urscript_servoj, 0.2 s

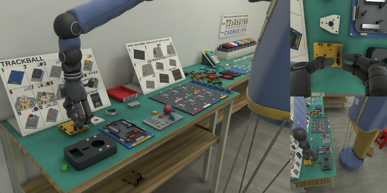R joints 90 6 -110 86 -70 1 10, 745 125 38, 0 -1 -100, -94 33 0, 20, tips 0 -22 158, 15 20 160, -15 20 160. Torso joints 740. Camera 165 733 483, 40 -83 -38, -90 -44 3
servoj([1.5748, 0.1018, -1.9258, 1.5080, -1.2279, 0.0187, 0.1724])
rq_move(221)
set_thumb([0.000, -0.022, 0.158])
set_index([0.015, 0.020, 0.160])
set_middle([-0.015, 0.020, 0.160])
set_torso([0.740])

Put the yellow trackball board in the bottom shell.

servoj([1.5731, 0.1017, -1.9257, 1.5056, -1.2273, 0.0196, 0.1708])
set_thumb([0.000, -0.022, 0.159])
set_index([0.015, 0.021, 0.160])
set_middle([-0.015, 0.021, 0.160])
